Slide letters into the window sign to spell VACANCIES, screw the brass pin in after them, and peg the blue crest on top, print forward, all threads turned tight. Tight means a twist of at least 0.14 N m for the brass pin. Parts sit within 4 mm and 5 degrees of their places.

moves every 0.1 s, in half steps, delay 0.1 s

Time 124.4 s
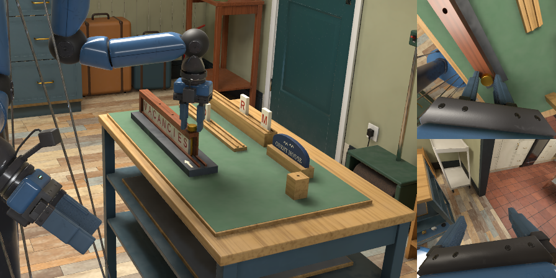C522 R464624456580558488506472404094e399596541 L499650639500600500597500474026e419595636

L497500500
L497500500500506500500
L497500500500536500500
L497500500500570500500
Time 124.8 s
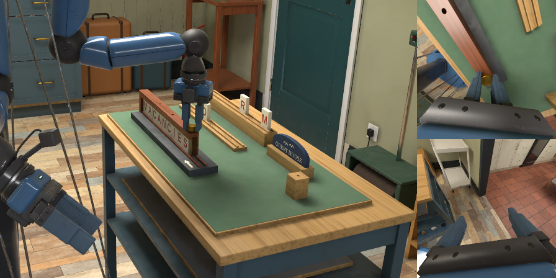C522 R464624456580558488506472404094e399596541 L499650639501600500595499469024e419595636

L497500500499586502500
L497500500499586502500
L497500500500576500500
L497500500500562500500
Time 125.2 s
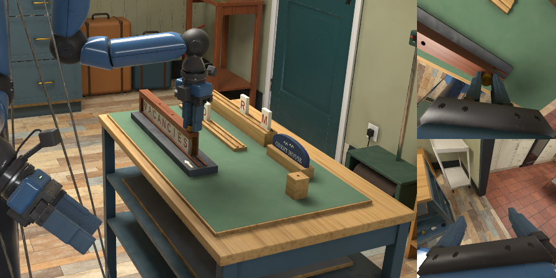C522 R464624456580558488506472404094e399596541 L499650639500600499561499421024e419595636

L496500499502546501500
L497500500502534501500
L499500502500524500500
L499500502500518500500
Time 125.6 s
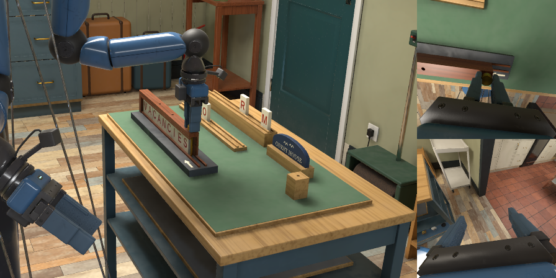C522 R464624456580558488506472404094e399596541 L499650639500600500534500406024e419595636

L499500502500512500500
L499500502500508500500
hold
hold
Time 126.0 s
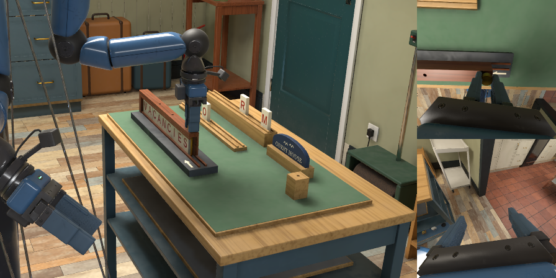C522 R464624456580558488506472404094e399596541 L499650639500600500527500404024e419595636

L499500502500502500510
hold
hold
hold
hold
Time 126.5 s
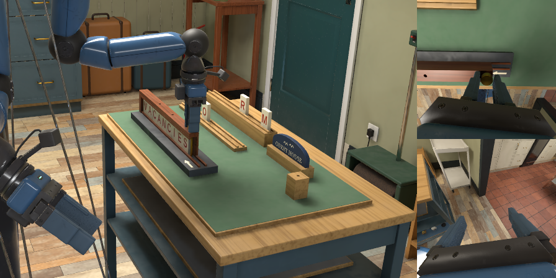C522 R464624456580558488506472404094e399596541 L499650639500600500526500403034e419595636

hold
hold
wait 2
L503470500500498500500
L510444500499490502500
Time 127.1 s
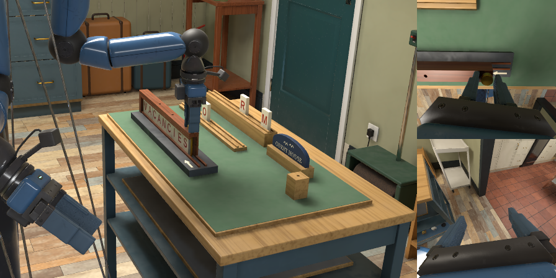C522 R464624456580558488506472404094e399596541 L499648639500600500526500404034e420595636

L539462503495466503500
L569490505491440505500
L584504505486428507500
L589508506486424507500
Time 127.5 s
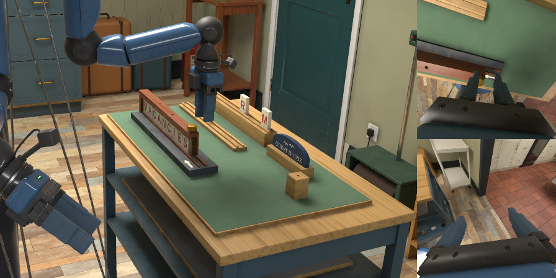C522 R464624456580558488506472404094e399596541 L512643640498600492562495421034e435596637

L589508505488424505500
L587506504486424504500
L586506503486424504500
L587506504486422507500
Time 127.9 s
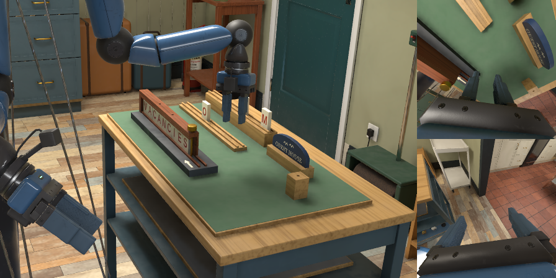C522 R464624456580558488506472404094e399596541 L532645641501598481595493470034e453594640

L589506506486422507500
L590508507488426505500
L592514508489434504500
L592518508490446502500
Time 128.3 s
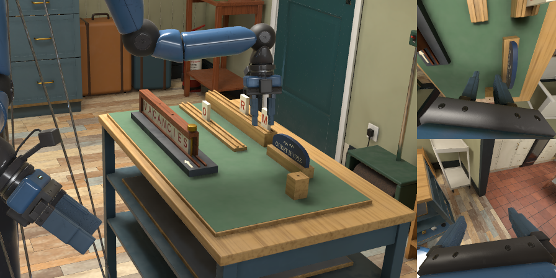C522 R464624456580558488506472404094e399596541 L552648642509596474597498526034e469588643

L579522508494466501500
L560522505499484502500
L532512503500494500500
L508502499
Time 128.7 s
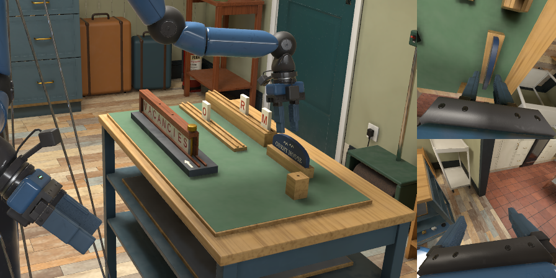C522 R464624456580558488506472404094e399596541 L566652644512596473591501542034e482581646

hold
hold
hold
hold
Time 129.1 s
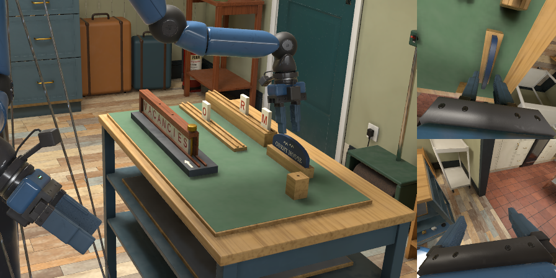C522 R464624456580558488506472404094e399596541 L566652644512596473591500542034e481581646

L502502501
hold
L500500500
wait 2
L500524500500500500496
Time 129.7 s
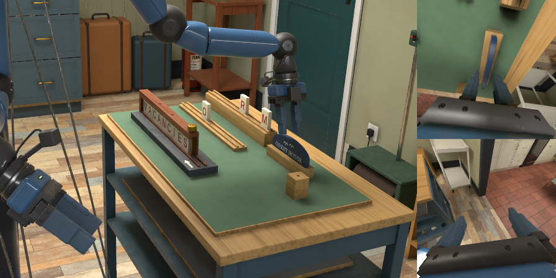C522 R464624456580558488506472404094e399596541 L566652644512596473591500542034e482581646

L500550500
L500556500
L502548501
L500528500
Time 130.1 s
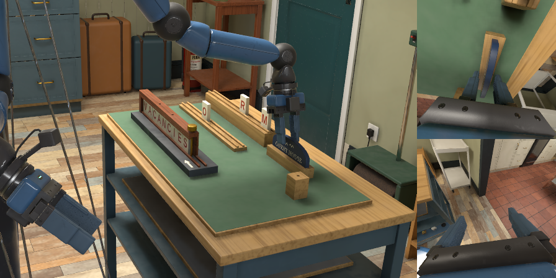C522 R464624456580558488506472404094e399596541 L566662643512596473591500542034e486578646

hold
hold
L499498502500502500470
hold
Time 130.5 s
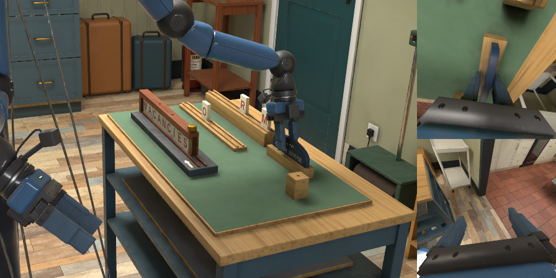C522 R464624456580558488506472404094e399596541 L566664643512596473591500542023e486578646

L500500500
hold
hold
hold
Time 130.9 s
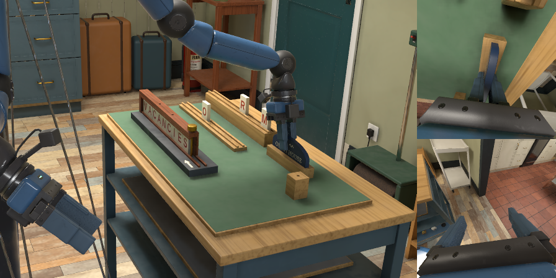C522 R464624456580558488506472404094e399596541 L566664644512596473591500541016e486578647

L498468499
L491436498
L461434491
L426448486500500500500
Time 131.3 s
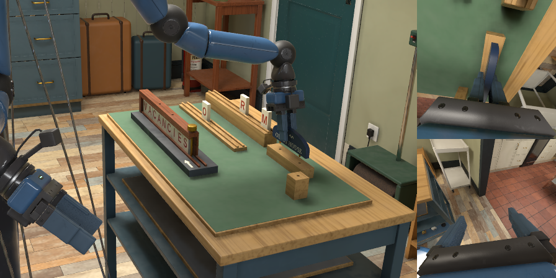C522 R464624456580558488506472404094e399596541 L563654643512596474591500541016e478583645

L407460494
L401468510
L403474527
L406478536
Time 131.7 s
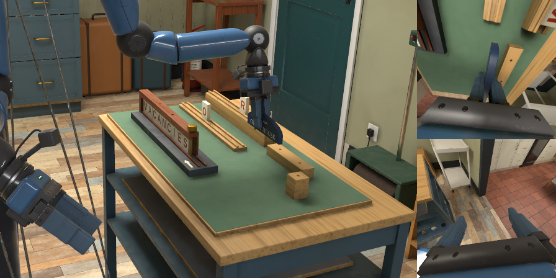C522 R464624456580558488506472404094e399596541 L541646645513596474591499541016e456592642

L409480542
L409482547
L410486550
L412488554
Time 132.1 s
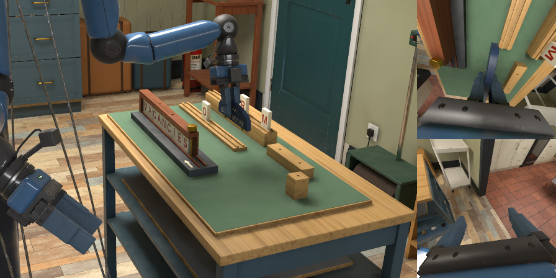C522 R464624456580558488506472404094e399596541 L521642655513596473591500541016e441595640

L415492560
L418498565
L422502570
L425504573
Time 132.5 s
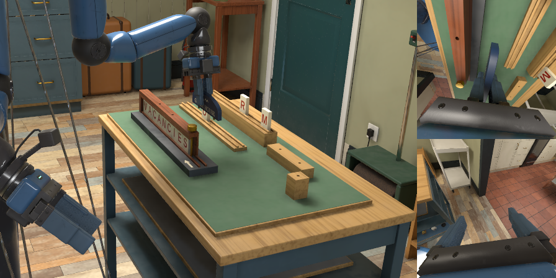C522 R464624456580558488506472404094e399596541 L503641669513596473591500541016e433596637

L425506573
L428506572
L435506563
L450504552
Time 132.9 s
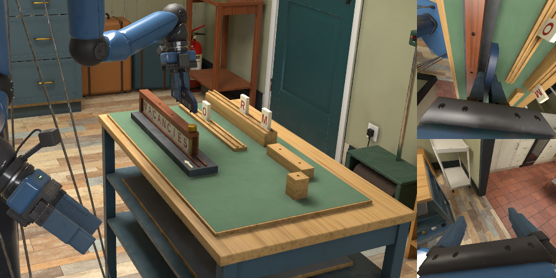C522 R464624456580558488506472404094e399596541 L488643684513596473591500541016e432596637

L472502528
hold
L499500502
hold
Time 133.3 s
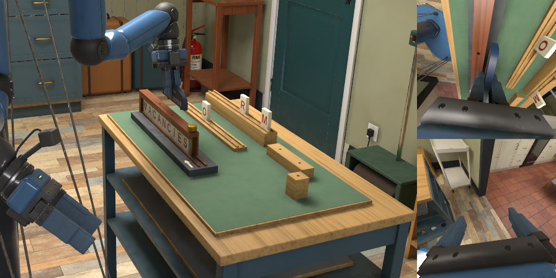C522 R464624456580558488506472404094e399596541 L484643687512596474591500541016e433596637

hold
hold
L488500495
L478502489
L473502486500498500500
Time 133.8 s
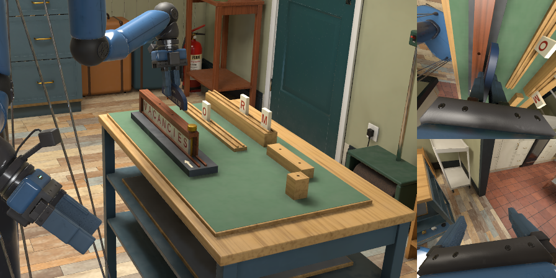C522 R464624456580558488506472404094e399596541 L483643687512596474591500541016e432596636

L475502487
L485508493
L494514498
L500514500
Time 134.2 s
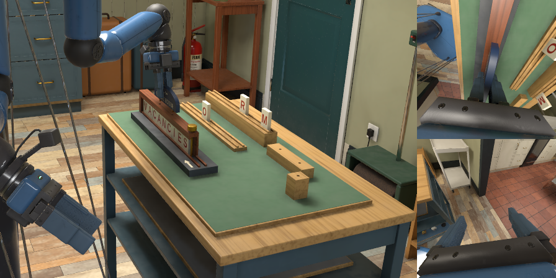C522 R464624456580558488506472404094e399596541 L478645684512596474591500542016e430596632

L502514501
hold
hold
hold
